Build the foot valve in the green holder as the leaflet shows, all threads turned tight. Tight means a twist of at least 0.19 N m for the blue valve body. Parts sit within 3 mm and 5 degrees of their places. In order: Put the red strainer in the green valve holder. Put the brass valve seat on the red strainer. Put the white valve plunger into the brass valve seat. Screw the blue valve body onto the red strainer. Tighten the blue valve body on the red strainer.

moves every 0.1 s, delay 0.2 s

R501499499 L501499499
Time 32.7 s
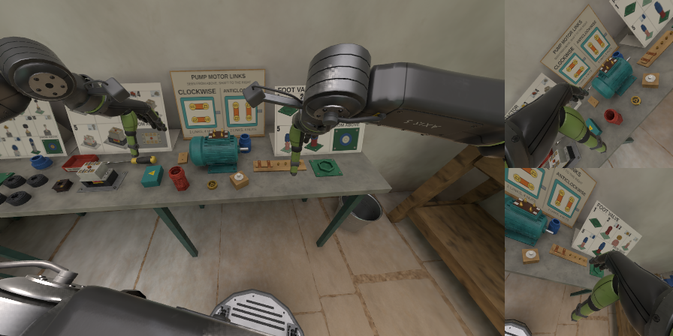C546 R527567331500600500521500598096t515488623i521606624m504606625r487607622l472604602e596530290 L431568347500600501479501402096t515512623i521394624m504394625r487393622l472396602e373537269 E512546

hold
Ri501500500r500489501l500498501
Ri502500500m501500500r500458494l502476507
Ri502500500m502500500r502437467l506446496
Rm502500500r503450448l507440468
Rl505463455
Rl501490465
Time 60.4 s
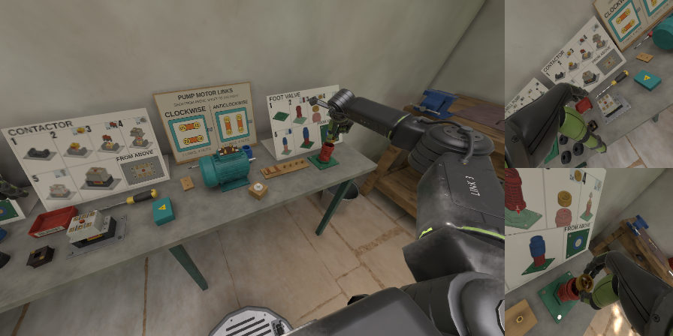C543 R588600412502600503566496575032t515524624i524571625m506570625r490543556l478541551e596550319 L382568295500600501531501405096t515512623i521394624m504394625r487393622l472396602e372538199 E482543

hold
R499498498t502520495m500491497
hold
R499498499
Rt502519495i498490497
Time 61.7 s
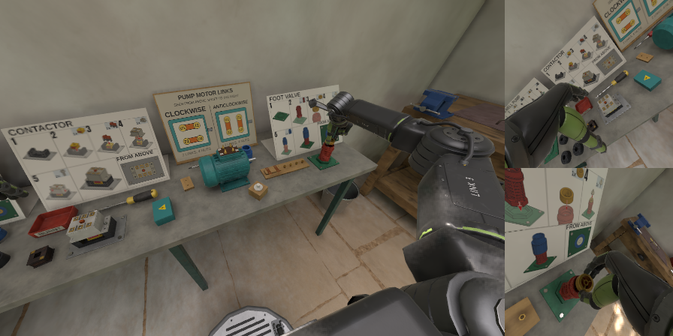C543 R588602411501600503566497575032t516524624i523571625m506570625r490543556l478541551e597551319 L382568295500600501531501405096t515512623i521394624m504394625r487393622l472396602e372538199 E482543

R500503499
R500502499
R500501499t501519495i498489498
R500501499
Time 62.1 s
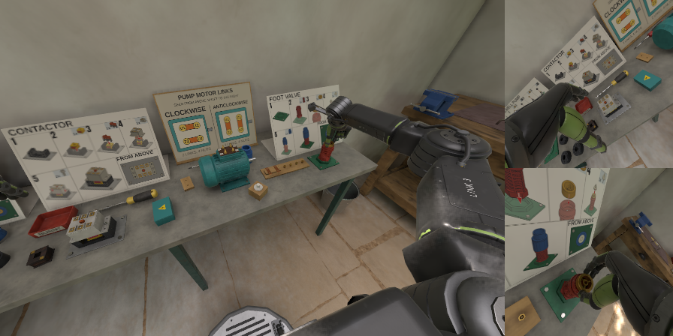C543 R588605411502600503566497575032t516524624i524571625m507570625r490543556l478541551e597553319 L382568295500600501531501405096t515512623i521394624m504394625r487393622l472396602e372538199 E482543

hold
hold
R500501499i498490497m500492498
hold
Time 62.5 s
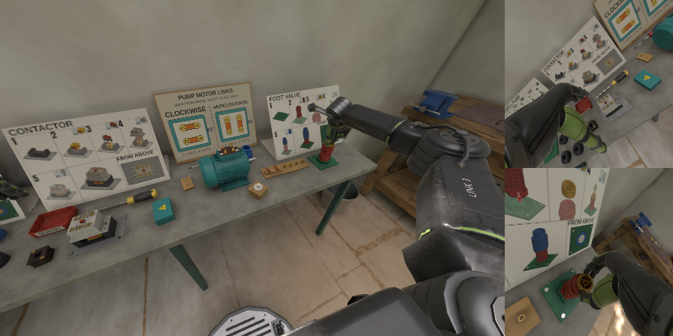C542 R588605412502600503566496575032t515524624i524571626m507570625r490543556l478541551e597553319 L382568295500600501531501405096t515512623i521394624m504394625r487393622l472396602e372538199 E482543

hold
R500499499500500500500t501510498i499495499m500496499
Rt500499500i500500501m500499500
Rt500498500i500502500m500502500
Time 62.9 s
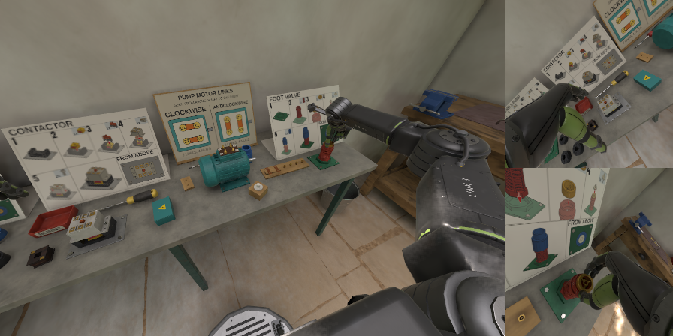C542 R588605412502600503566496575032t515524624i524571625m507570625r490543556l478541551e597553319 L382568295500600501531501405096t515512623i521394624m504394625r487393622l472396602e372538199 E482543

Rt500496500i500504500m500504500
Rt500492500i500509500m500510500r500499502l500499501
Rt500492500i500507500m500510500r500497503l501497503
Rt500495500i500504500m500505500r500498506l500498505
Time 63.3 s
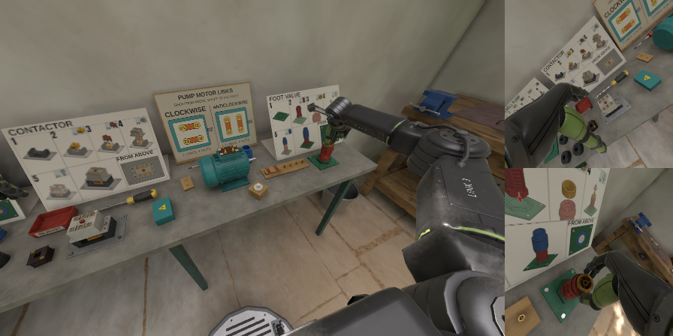C543 R588606412502600503566496575039t515520624i524575626m506574625r490543556l478541551e596553319 L382568295500600501531501405096t515512623i521394624m504394625r487393622l472396602e372538199 E482543

Rr500499504l500499503
R500494499m500499500l500500502
R500486499500500501500i500499500r500500502l501500502
R495477496500499501500
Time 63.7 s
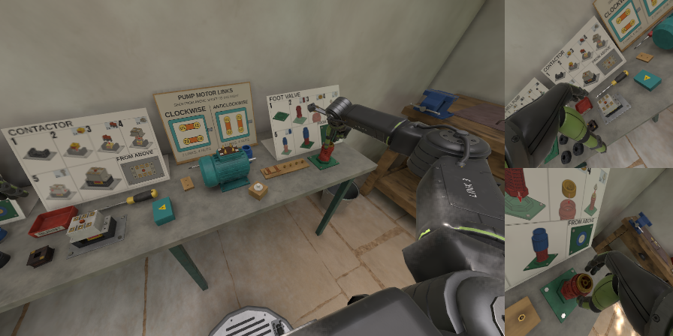C543 R588605411502600503566497575052t515513624i524580626m506581625r490540562l478539556e597552319 L382568295500600501531501405096t515512623i521394624m504394625r487393622l472396602e372538199 E482543

R487469491r500500502
R475468484500498500500t500511500i500489500m500489500r500500503l500500503
R465475478499497500500t500511499i499495499m500496499r500500502l500500501
R459484474499497500500t500503500i500496500m500497500r500500502l500500502
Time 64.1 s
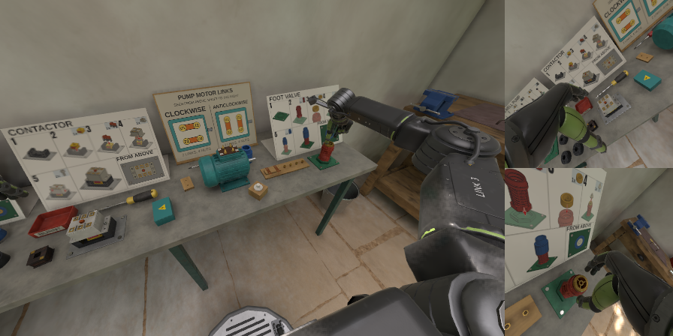C543 R585597410501600503566497575052t515513624i524580626m506580625r491540563l479539557e597549318 L382568295500600501531501405096t515512623i521394624m504394625r487393622l472396602e372538199 E482543

R456490472499497500500t500503500i500497500m500496501
R456495471499497501500m500497501
R455498471499497501500m500496500
R455502471499497500500t501515496i499491498m500493497r499500498l500501498
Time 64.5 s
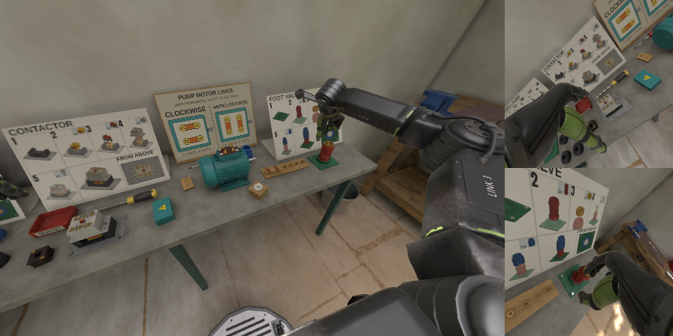C543 R568589399501600503562497578037t515521624i524572626m506574625r491540566l479539560e598547317 L382568295500600501531501405096t515512623i521394624m504394625r487393622l472396602e372538199 E482543

R455505471499496500500t499500500i500499500m500499500r499500500l500500499
R456507472499496501500t499497501m500500501e486498509
R456509472499497501500r500500501l500500501e484499510
R457511472499497501500e479499512
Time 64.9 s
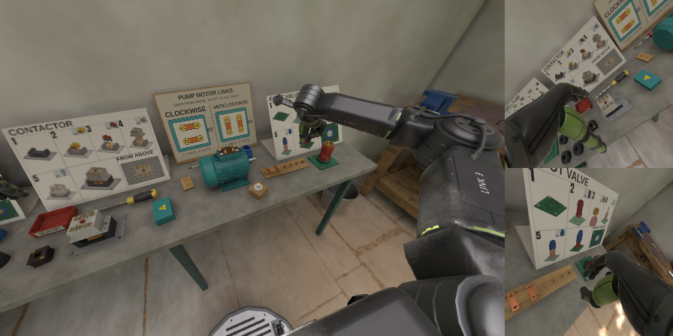C543 R548590387501600502558498581020t516531623i523565625m506567624r490540565l479539559e595546320 L382568295500600501531501405096t515512623i521394624m504394625r487393622l472396602e372538199 E482543

R457512472499496501500i500501500e478501512
R458512472499496500500
R458515473499497500500
R461518475499498501500
